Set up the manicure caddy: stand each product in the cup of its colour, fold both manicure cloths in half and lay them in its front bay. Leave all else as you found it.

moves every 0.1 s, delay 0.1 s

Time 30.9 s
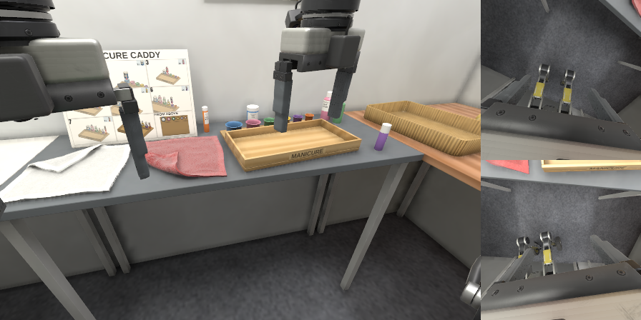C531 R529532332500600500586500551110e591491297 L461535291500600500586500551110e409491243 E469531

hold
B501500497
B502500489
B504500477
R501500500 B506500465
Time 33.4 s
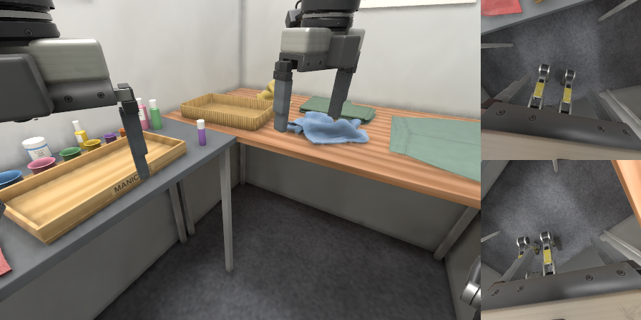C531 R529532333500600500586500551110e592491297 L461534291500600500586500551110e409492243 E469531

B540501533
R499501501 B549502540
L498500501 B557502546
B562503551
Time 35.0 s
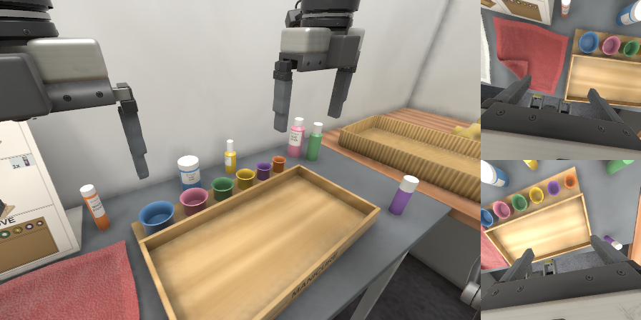C531 R529532332500600500586500551110e591491297 L461535291500600500586500551110e409492242 E469531

hold
hold
hold
R506502496501500501500 L494500495500499500500
R514504491503500502500 L485500490500498500500
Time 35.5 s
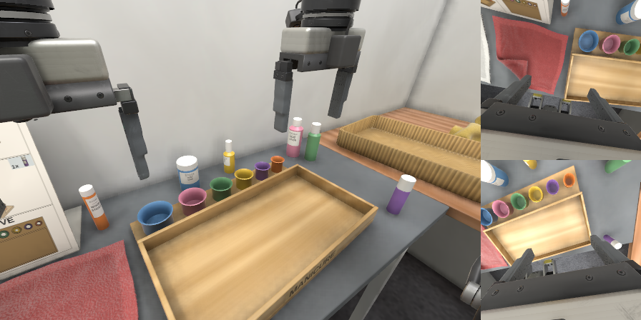C531 R529532332500600500586500551110e591491297 L461535291500600500586500551110e409492243 E469531

R525507485506500503500 L475500482500496500500
R532509480507500504500 L469500477500495500500
R528509482506500504500 L471500479500496500500
R522507486505500503500 L477499484500497500500e485503478
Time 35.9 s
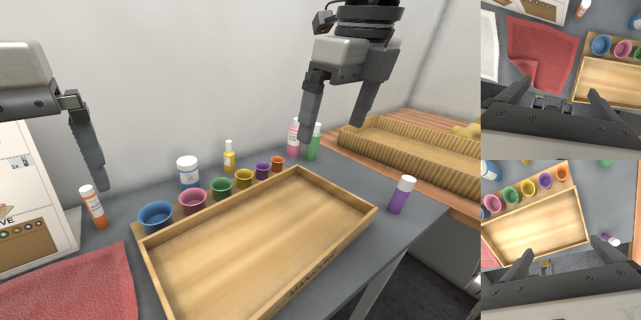C531 R539535326495600508586500551110e604503294 L451535284500600500584500555110e401494234 E469531

R520506488504500502500 L480500486500497500500e488502480
R520506488504500502500e510543505 L481500486500497500500e489504481
R514505491503500501500e506529501 L485500489
R508503494503500500500e505510494 L490500492499499500500
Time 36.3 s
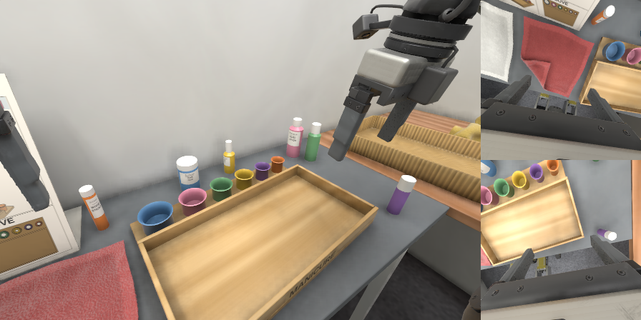C531 R548538321491598515586501551110e611523294 L442535277500600500581499559110e394496225 E469531

R506503496502500500500e507502489 L493500494
R505504496502500501500e508503487 L493500495500499501500
R504504496502500502500e509499482 L493500496500499501500
R505504496502500501500e510493476 L493500496500499500500
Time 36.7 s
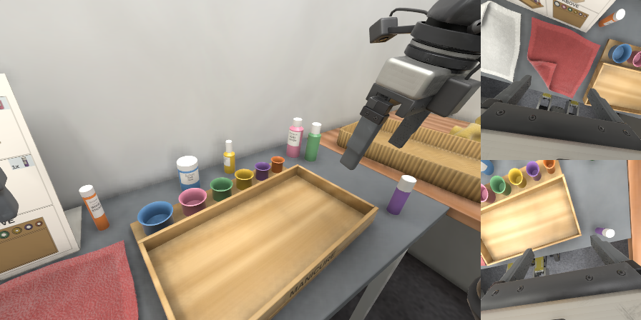C531 R551540319489598519586499551110e613527291 L438535274500600500580500560110e392497222 E469531

R505503496502500501500e510490473 L494500495500499500500
R505504496502500502500e507492474 L494500495500499500500
R505504497502500502500e507497477 L493500495500499500500
R504503497502500501500e506498481 L493500495500499500500
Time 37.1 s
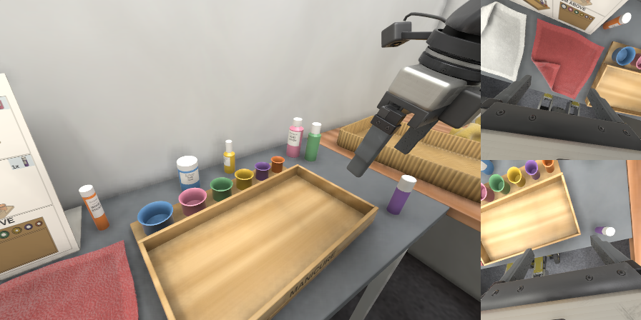C531 R553541317487597522586500551110e617524280 L435535272500600500579500561110e391498219 E469531

R503503496502500501493e504499484 L493500495500499500500
R489506503502499501500 L491500494500498500500
R469509513502498501495 L488500491
R463509517 L489500493500499500500
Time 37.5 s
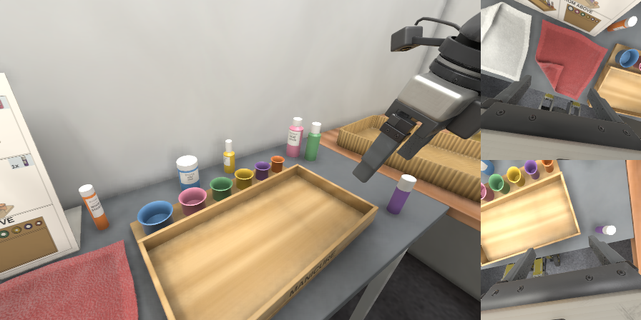C531 R552543317485596525586500551103e618523276 L432535270500600500578500563110e389499216 E469531

R472507513501499501500 L495500497500499500500
R480505510e470535552
R480504509e473520536 Le500499500
R477503510500499500496e477508528
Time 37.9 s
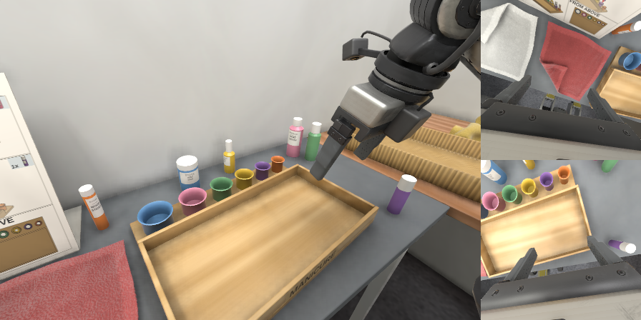C531 R540547322484595526585500553098e607536303 L429535268500600500577500564110e387500213 E469531

R469505514501499500500e471506530
R459508518501499501496e463504532
R453509520501498501500e464497528
R453508521501498501496e466492523
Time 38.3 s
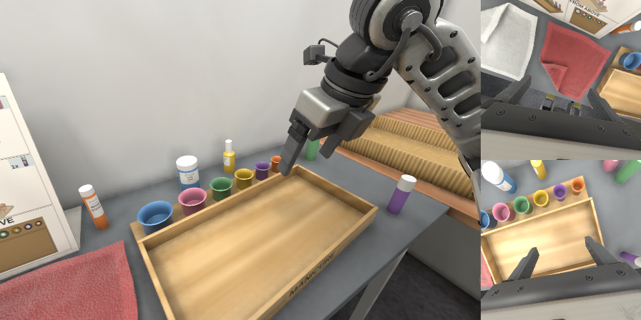C531 R526549328483595526584500554090e593539316 L429535268500600500577500564110e388500213 E469531

R453508521501498501500e469488519 Le500500500
R453509521500498501496e469486515
R453509522501498501500e470484513
R453509522501498501495e465491513
